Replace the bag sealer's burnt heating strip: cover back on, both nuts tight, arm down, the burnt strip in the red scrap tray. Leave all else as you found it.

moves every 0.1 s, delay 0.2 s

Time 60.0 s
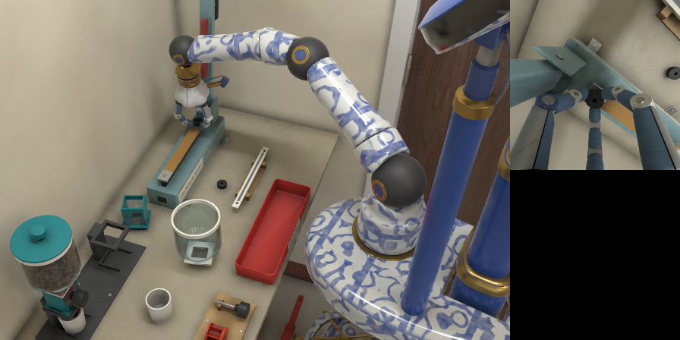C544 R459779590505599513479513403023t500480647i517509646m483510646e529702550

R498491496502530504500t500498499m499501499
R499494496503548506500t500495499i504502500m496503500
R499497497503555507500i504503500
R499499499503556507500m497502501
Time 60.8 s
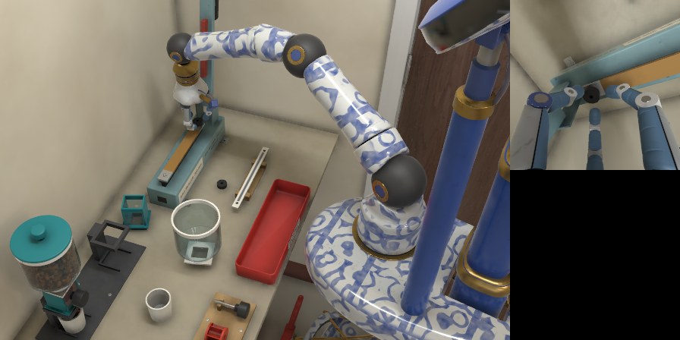C544 R458776588505599513402507483036t500474646i522513646m478513646e527697546

R500500500503557507500
R500500500503556507500
R501499500503556508500e498495495
R500499500503556508500
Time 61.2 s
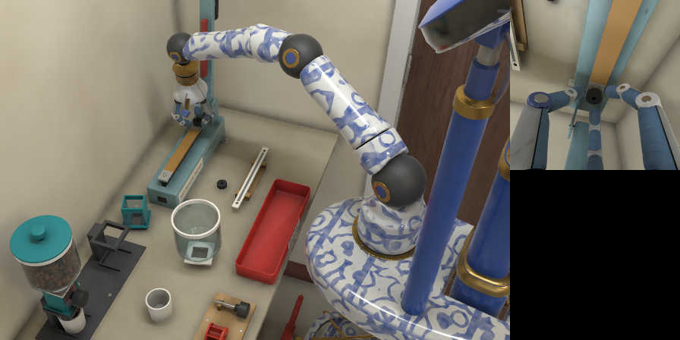C544 R458776589505599513423496564036t500474646i523513646m478513647e524695543

R500500500503556507500
R500500500503556507500
R500499500503556507500
R500499500503556507500e497498494
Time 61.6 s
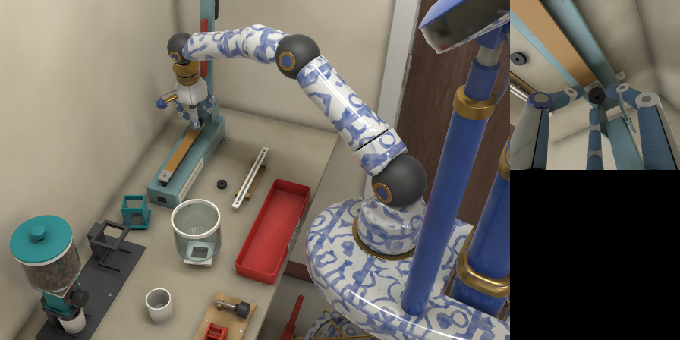C544 R458777588505599513498487599036t500474646i523513646m478513647e522694540

R500500500503556507500
R500501500503556507500
R501501502503556507500
R502503503503553507500
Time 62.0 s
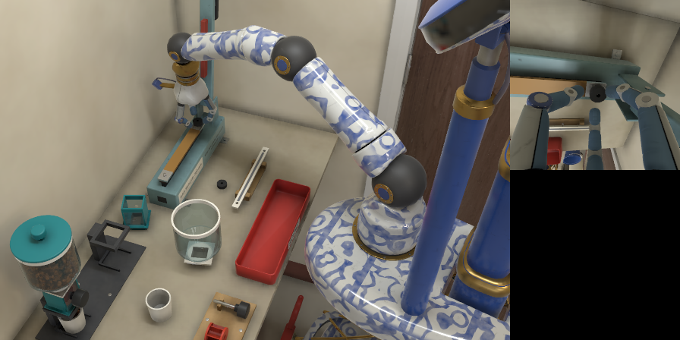C544 R458776589505599513574487566036t500474646i523513646m478513647e520693537

R502506504502537505500
R501509503501520503500
R501507502500508501500
R501502501500502500500
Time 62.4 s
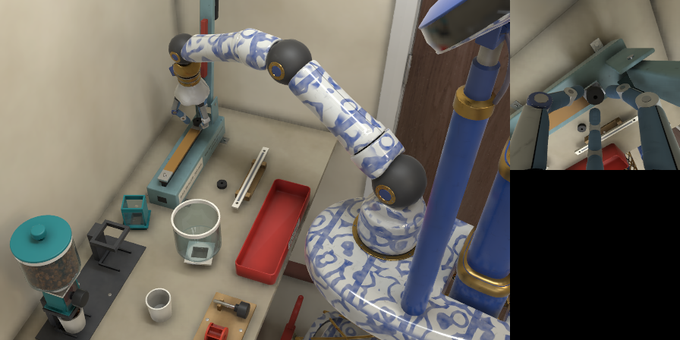C544 R459778590505599513600494507036t500474646i523513646m478513647e518693534

R500499500
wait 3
R500500500t500505500i497498500m504498500
R500500500500499500500
Rt500505500i497498500m505498500
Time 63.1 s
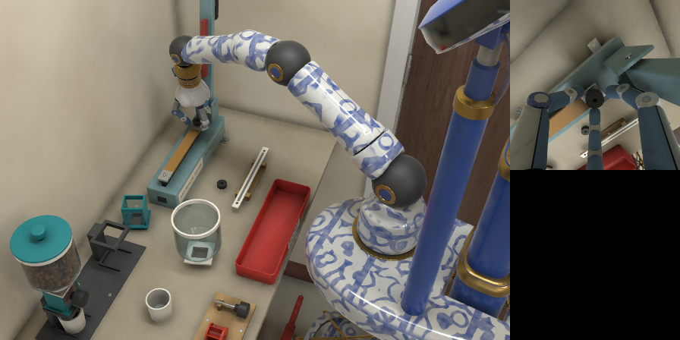C544 R459780590505599513600495502036t500474646i523513646m478513647e517694534

R500500500500500500500t500505500i496498500m505498500
Rt500505500m504497500
R500500500500497500500t500499500i496498501m500499500
R501500500499478497500t500502499i498499499m504497498
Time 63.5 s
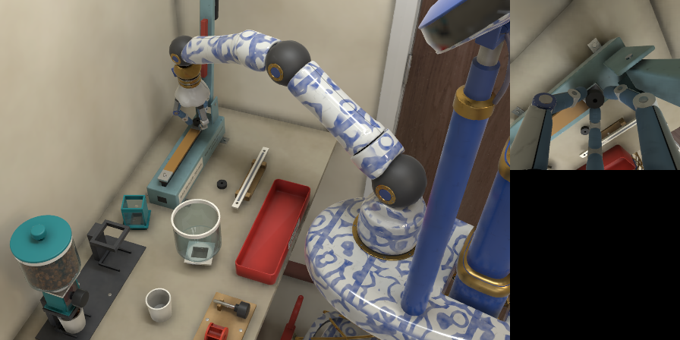C544 R459780590505599513600495503027t500479647i519511646m482511647e517694535

R501500500498458494500t500508496i491495495m511494494
R500500500498449494500t500514494i486491492m517491491e507501510
R500499500497447494500t500515493i484490491m518491490
R500499500497447493500
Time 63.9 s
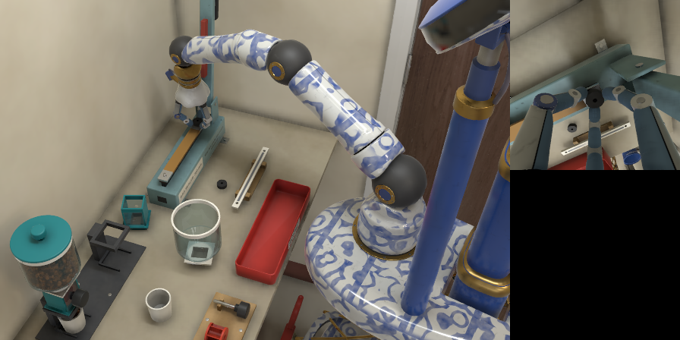C544 R459780590505599513593491535024t500480647i517510646m483509646e518694536

R500499500498447493500i485489492
R500499500497447493500i486489491
R500499500497446493500m518491490
R500499500497446493500
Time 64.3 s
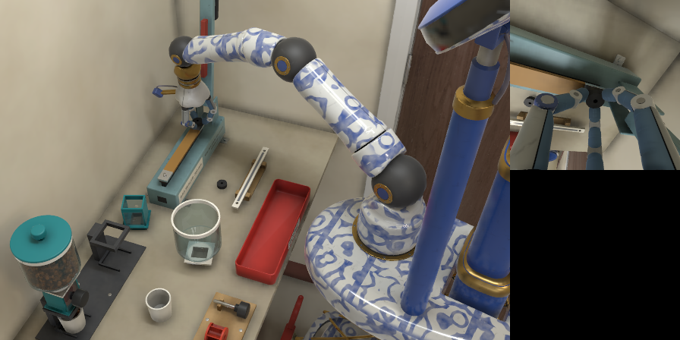C544 R459780590505599513539486591022t500482646i516511646m484509646e521694539

R501499500497447493500e507504509
R500499500497447493500i488488492
R500499500498447494500
R500499500498447494500
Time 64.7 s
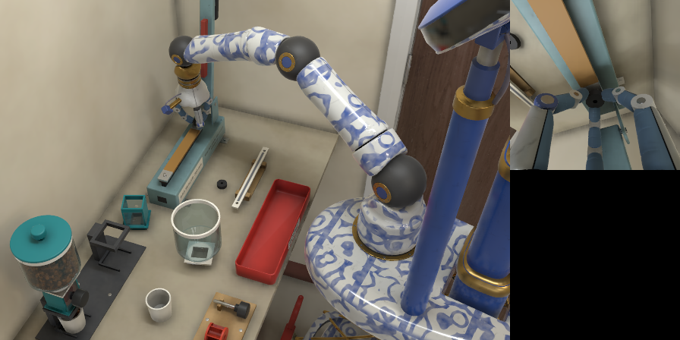C544 R459780590505599513459490591022t500481646i515510645m483509647e523696542

R501499500497447493500
R500499500497447492500i488490494m519492490
R500498500498447493500e505505507
R501499499498447493500
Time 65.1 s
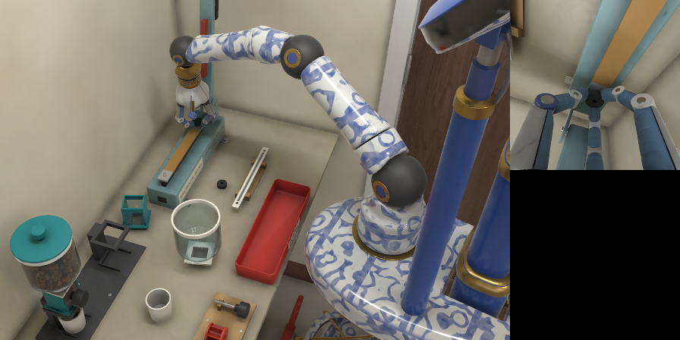C544 R459780590504599513406500534021t500481646i516509644m483509646e525697545

R501499499498446493500
R500499499497446493500
R501499500497447493500
R501499500498447493500
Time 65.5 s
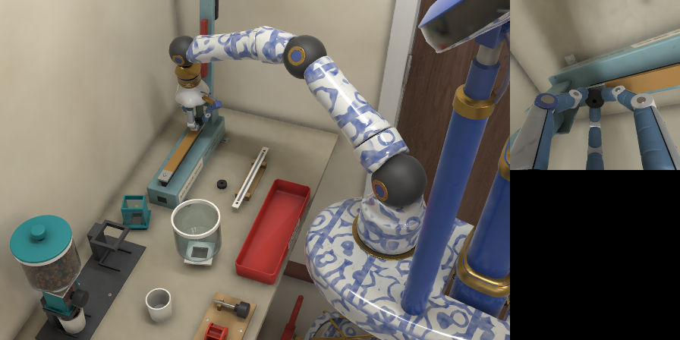C544 R459780590505599513411510456022t500481646i516509644m484509646e527699548

R501499500498450494500e504505505
R501499500499469496500
hold
hold
